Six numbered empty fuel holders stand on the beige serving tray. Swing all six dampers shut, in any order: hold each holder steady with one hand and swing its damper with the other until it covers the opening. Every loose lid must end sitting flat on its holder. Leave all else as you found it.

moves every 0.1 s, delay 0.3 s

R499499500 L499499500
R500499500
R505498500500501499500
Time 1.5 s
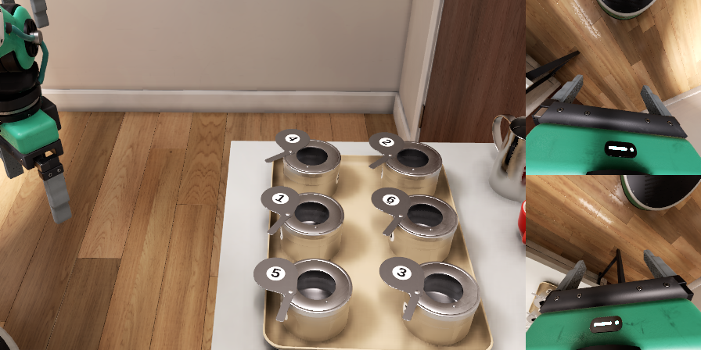C539 R429635403499600499431500572110e427526327 L398622509500600500430500572110e328605557

R515497501501503497500e500510495 L498499500
R527496502501504495500e501518490
R536494502501505494500e501523488
R545492502501507493500e502526489
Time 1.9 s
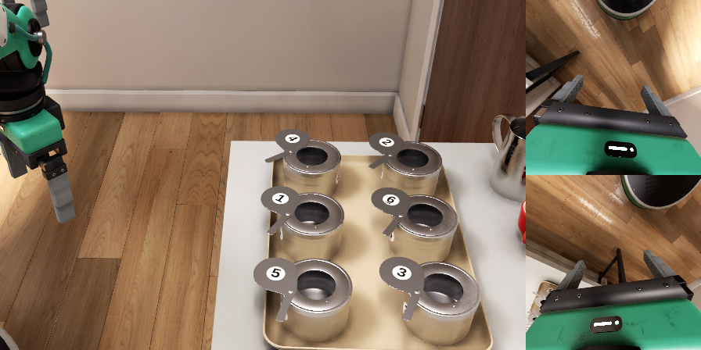C539 R431635403500600500431500573110e427526327 L398622509500600500430500572110e328605557

R552490501501509492500e503531488
R556487500501511492500e505537489
R559485498501512493500e507541492
R559484496501513494500e509543496
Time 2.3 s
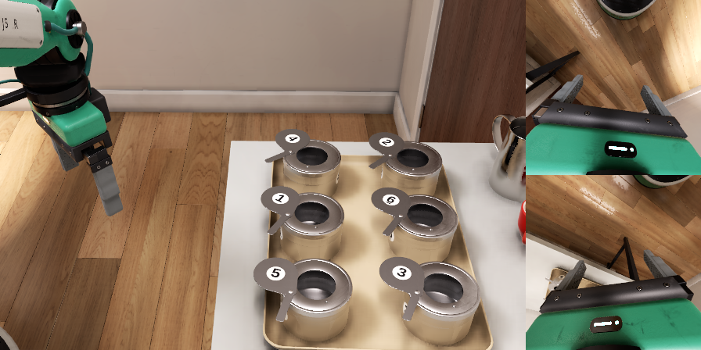C539 R449633404509600501439505579110e427534322 L398622509500600500430500572110e328605557

R558484496502514496500e511545500
R555483496502514497500e514545506
R550483496501513499500
R545484498501512501500
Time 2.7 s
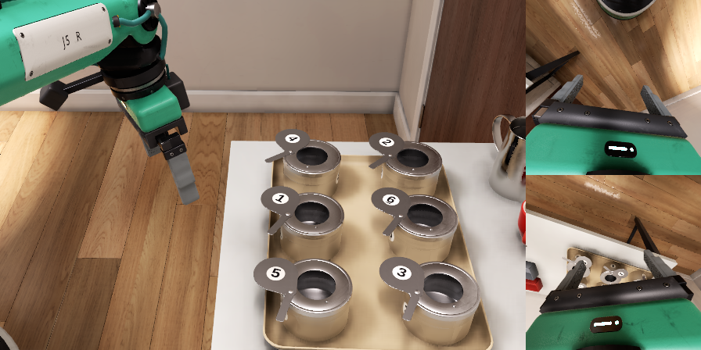C539 R476627403518598500455508589110e429550319 L398622509500600500430500572110e328605557

R539485500501512502500e521537523
R534485503501511503500e520532526
R528484505501509504500e520524528
R521486507501507506500
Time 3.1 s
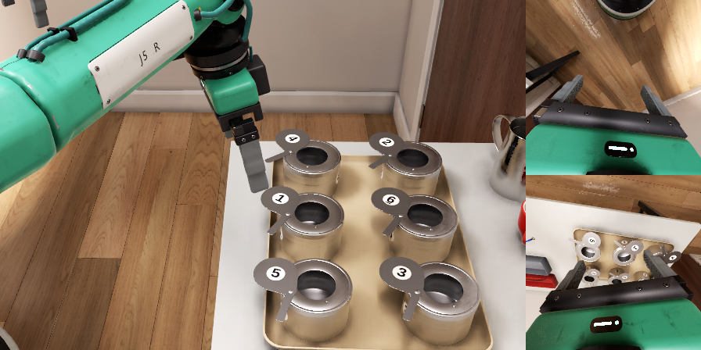C539 R498620402517599499474505596110e436568323 L398622509500600500430500572110e328605557

R517486508501506505500
R513487509501505505500
R509488508501503505500
R506490507500502503500
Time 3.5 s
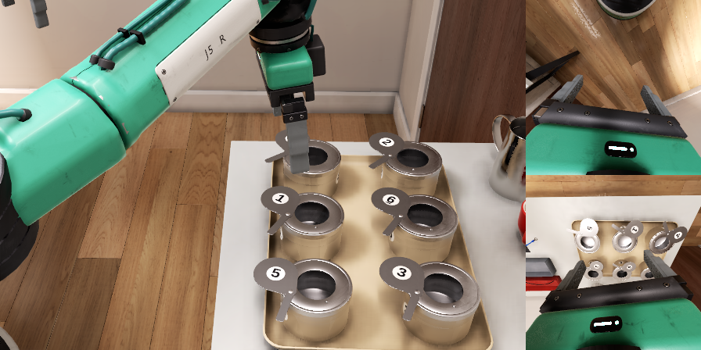C539 R510614404509600500486502599110e444579335 L398622509500600500430500572110e328605557

R503493505500501502500
R500496503500501501500
hold
R498498500500500500500
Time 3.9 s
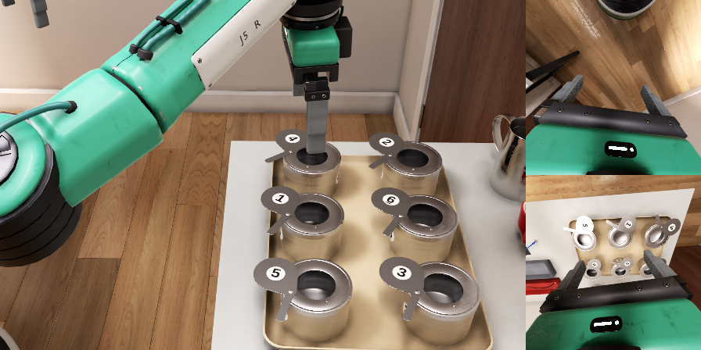C539 R514610408503600500491500600110e449583345 L398622509500600500430500572110e328605557

Re501496501
hold
L499500500
R499503500e501507504 L499504500e501504500
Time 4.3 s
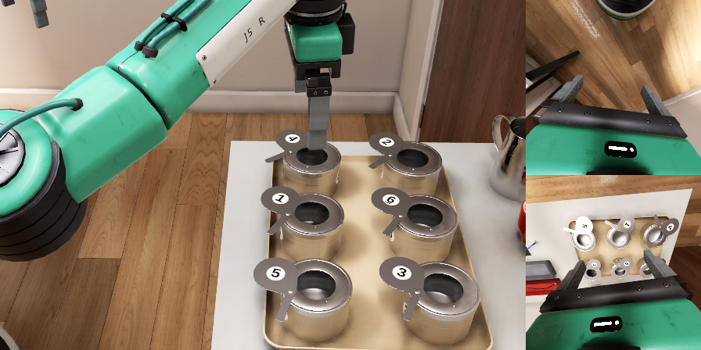C539 R515609408501600500491500600110e450583346 L398622509500600500430500572110e328605557

R499509500e502513504 L499510500e501511500
R498516500e501520503 L498516500e501518500
R498521500e501523502 L498521500e500522499
R499525500e500523502 L499525500e499523499
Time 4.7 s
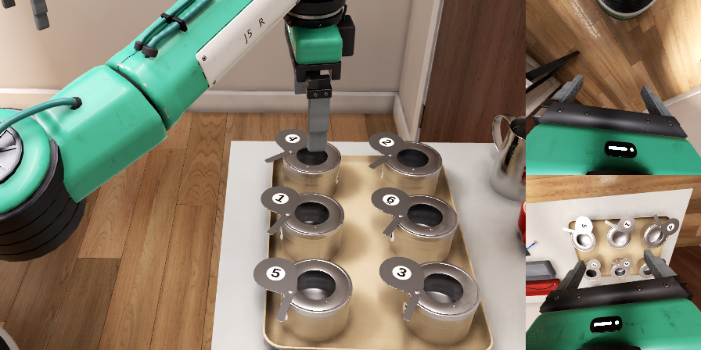C539 R515611408502600500491500600110e450583346 L398623509500600500430500572110e328606557

R499522500e501521502 L499522500e500521499
R498520500e501521502 L498521500e500521500
R498518500e501522502 L498519500e501521500
R498519500e501523503 L498520500e501521500
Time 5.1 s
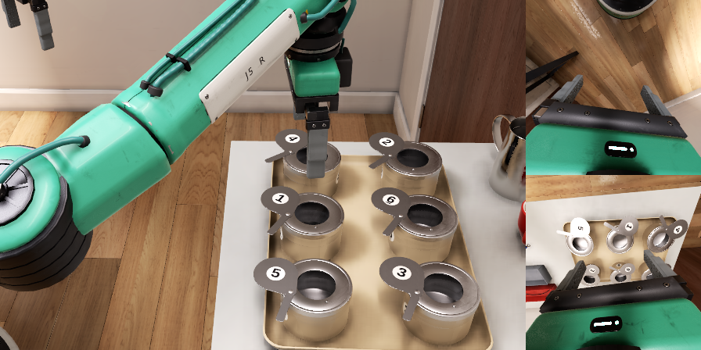C539 R515621408501600500491500600110e450592346 L398634509500600500430500572110e327615557

R499520500e501523503 L499521500e501521499
R499519500e501522503 L499520500e501520499
R498518500e501520502 L499518500e501519499
R498516500e501519502 L498516500e501518500
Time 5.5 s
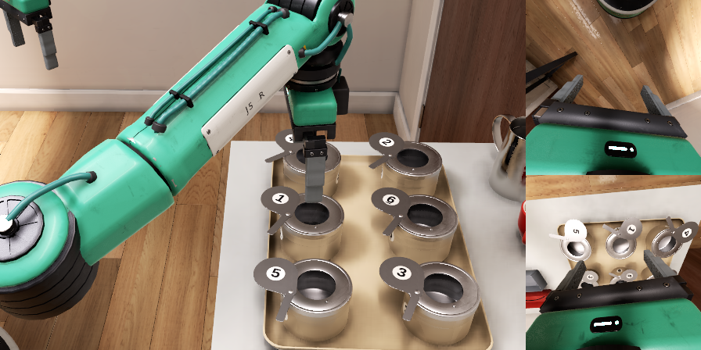C539 R515630408502600500491500600110e450601346 L398643509500600500430500572110e327624557

R498511499e502519504 L498512500e503516500
hold
R499500500
hold
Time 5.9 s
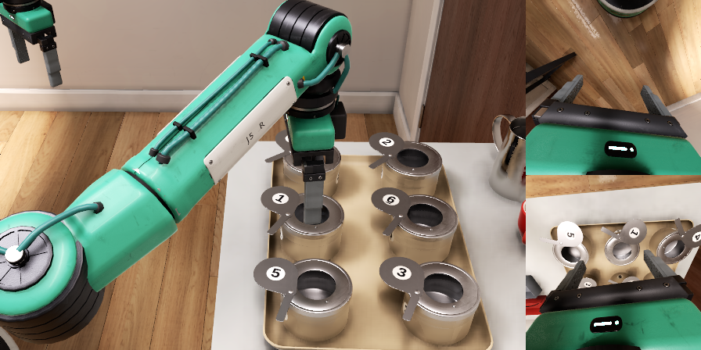C539 R515639408502600500491500600110e450610346 L398651509500600500430500572110e327633557

hold
hold
R500501492500501504500 L505497495500500499497e505492501
R502503481499503509497 L512493489499500497487e511480502
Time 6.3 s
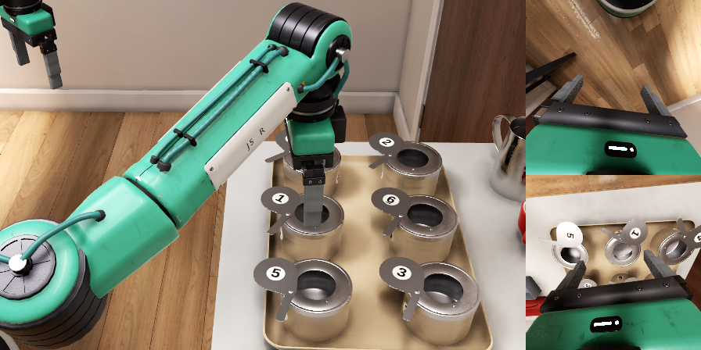C539 R515639408502600500491500600110e450612346 L398652509500600500430500572110e328635557

R506507466499505515500e503496506 L522486480499501496500e519466501
R508510456499506520500e505487507 L530482473498501495489e525456497
R507508459499506519500e506480507 L531481472498501494500e524455494
R504505469500505515500e507477508 L528482475498501494500e522469489
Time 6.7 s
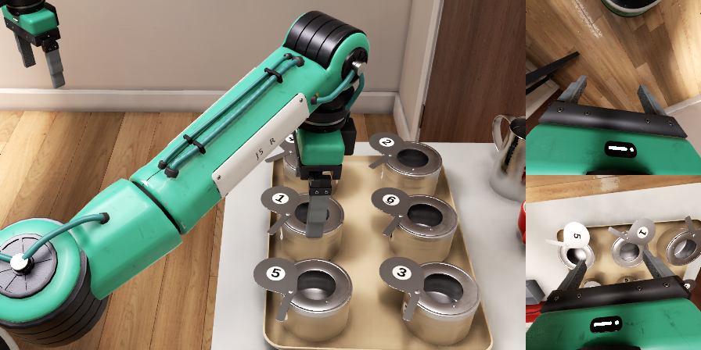C539 R516641402492600500494500600107e450613347 L402650506503600499431503572097e330631558

R503503474500504512497e507477510 L528482476498501494489e522485483
R502502479500503509500e506481512 L533480471497502494500e527490476
R502501486500503506500e506487512 L538477466497502493489e530487471
R500500492e505493508 L540476464498501492500
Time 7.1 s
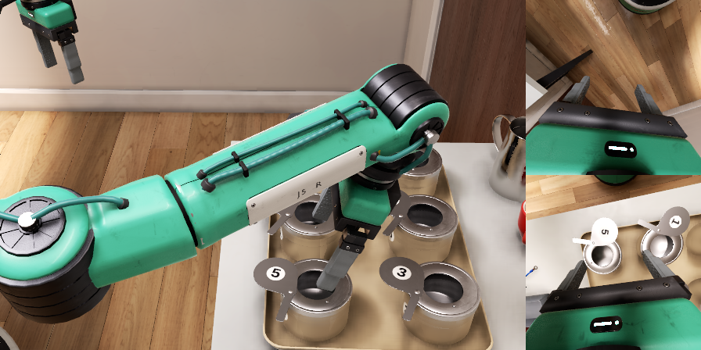C539 R519645386465594501503500600104e452605349 L416642494511599497432510573077e340613555

L540476465498501492490
L539476465497502492500
L537477467497501492493
L532480471498501493500
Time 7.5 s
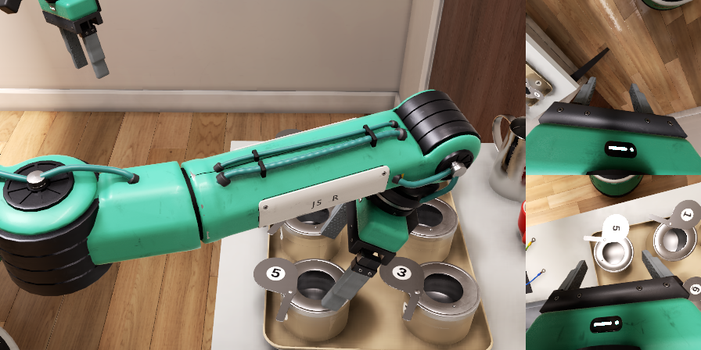C539 R520645380458591503506500600104e454598351 L433632479520598493435519574055e353607543

L525484478498501495497
L517488485499501496500
L510492490499500497500
L504495495499500498500
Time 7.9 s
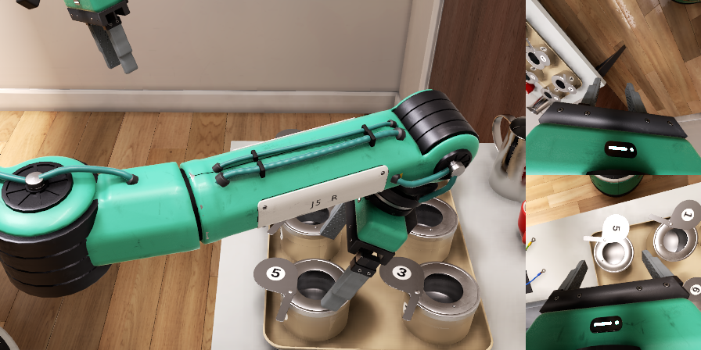C539 R520645381458591503506500600104e454598351 L449624465529595489439527575044e363601529

hold
hold
hold
hold
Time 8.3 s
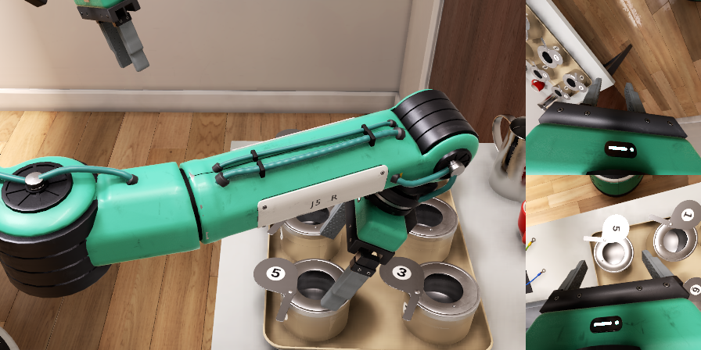C539 R520645381458591503506500600104e454598351 L453621462532594487440530574044e366599523

hold
R497498500 L497498500
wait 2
R498498500
hold
R499500500
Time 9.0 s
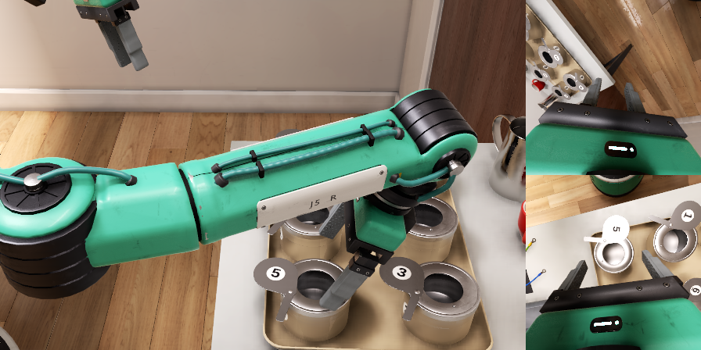C539 R520645381458591503506500600104e453598351 L453621462532594487440530574044e365599523

R499507500 L498499500
R498517500
R498528500
R499533500500501501500
R499526500
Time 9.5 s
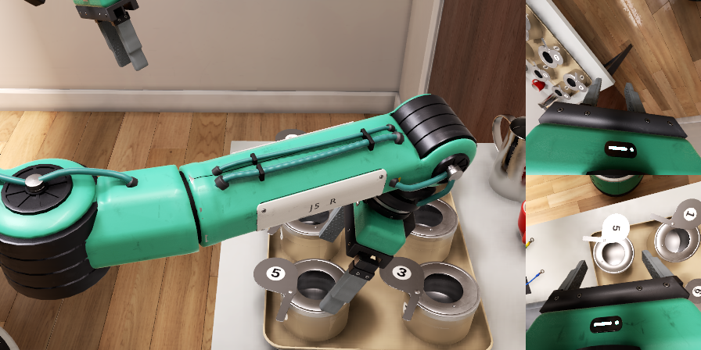C539 R520648381458591503506500600104e453599351 L453621462532594487440530574044e365599523

R498516500
R498506500
hold
R499498500500500499500
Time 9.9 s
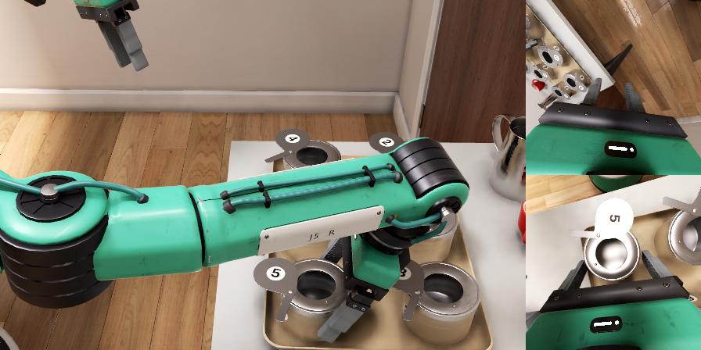C539 R520660381457590503507500600104e454603352 L453621462532594487440530574044e365599523

R499499500500500499474
hold
R498498500
hold
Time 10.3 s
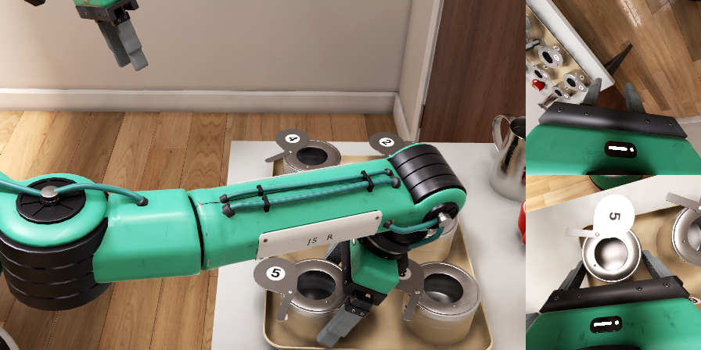C539 R520662380458591503507500600104e454604352 L453621462532594487440530574044e365599523

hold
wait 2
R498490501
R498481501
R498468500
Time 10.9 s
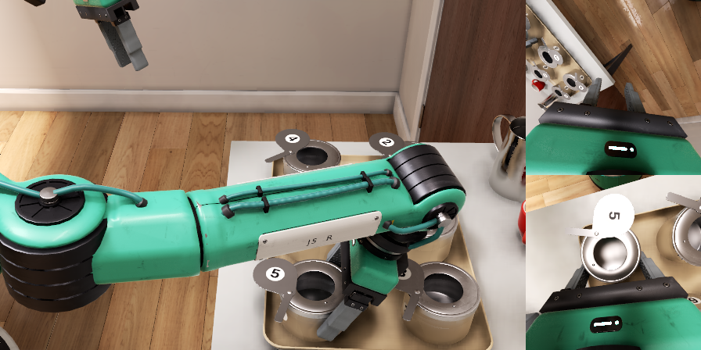C539 R520662380458591503507500600086e453604351 L453621462532594487440530574044e365599523

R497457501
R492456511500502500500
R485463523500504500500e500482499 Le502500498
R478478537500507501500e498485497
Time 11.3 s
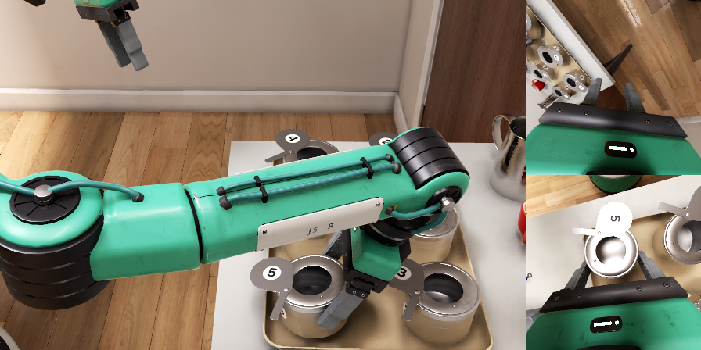C539 R520654381458591503507500600088e453602351 L453621462532594487440530574044e365599524

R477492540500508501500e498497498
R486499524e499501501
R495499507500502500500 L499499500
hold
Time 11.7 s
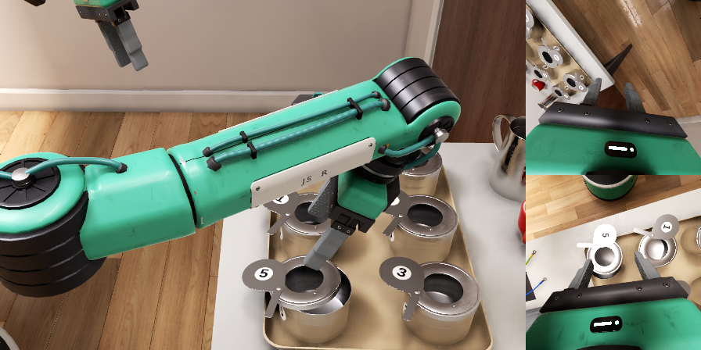C539 R515639390458591505513500599078e452595348 L452621462532594487440530574044e365599524

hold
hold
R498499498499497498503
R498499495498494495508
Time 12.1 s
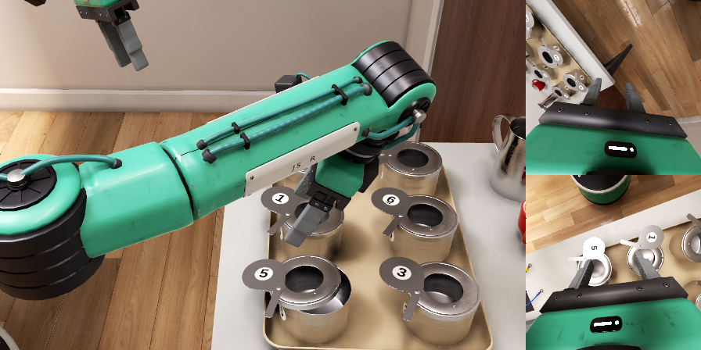C539 R511639396459591507517501598078e452595348 L453621462532594487440530574044e366599523

R499500490496489490500
R499501486495485486506
R499501485496482484500
R499500485497481483506
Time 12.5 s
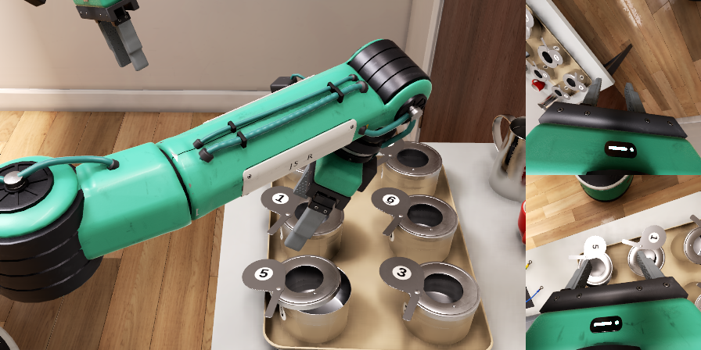C539 R511639395461592504513501599086e451595346 L453621462532594487440530574044e365599523

R499500485498481483500
R500499486498481483505
R500499488499484485500
R499499491501487488500
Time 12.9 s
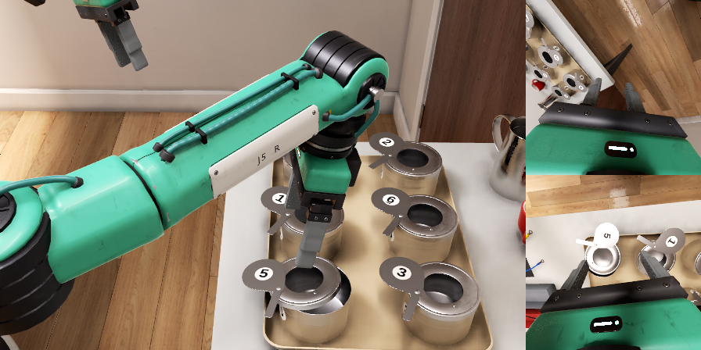C539 R511640389484598491488507599098e446595337 L453621462532594487440530574044e365599523

R499499494501490491500
R499499496500494495500
R499499499500498498500
hold
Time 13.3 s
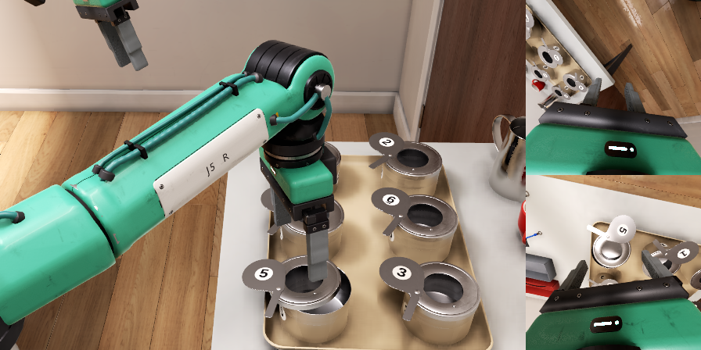C539 R512640384510599489466514593103e438596326 L452621462532594487440530574044e365599523

hold
hold
hold
R500507499501500499500
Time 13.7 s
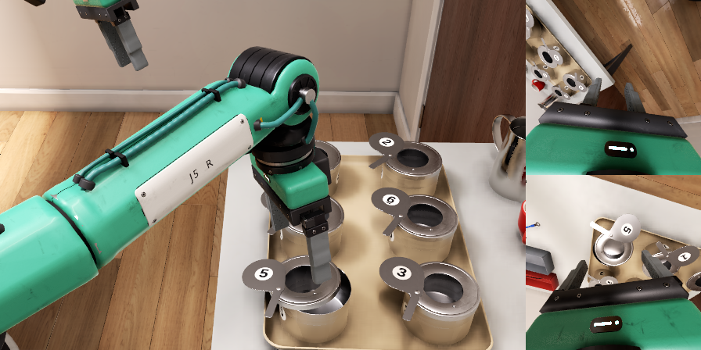C539 R512641383515598490462515591103e436597324 L453621462532594487440530574044e365599523

R501516499
R502522498501500499500
R503523499
R502519499501501500500
R501513499
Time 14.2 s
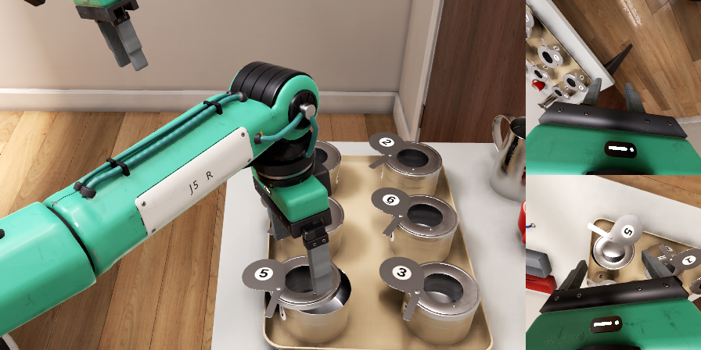C539 R513646382516598491462514591103e436597324 L452621462532594487440530574044e366599523

R499506499
hold
R499498500
R499498500500500500477
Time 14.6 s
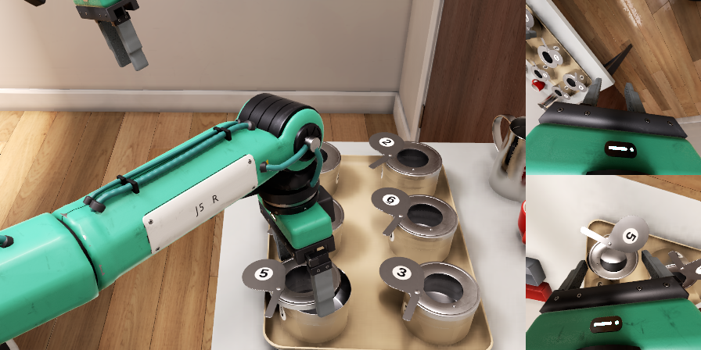C539 R514654382515598492463514592103e436597324 L453621462532594487440530574044e365599523

hold
hold
hold
R499497500
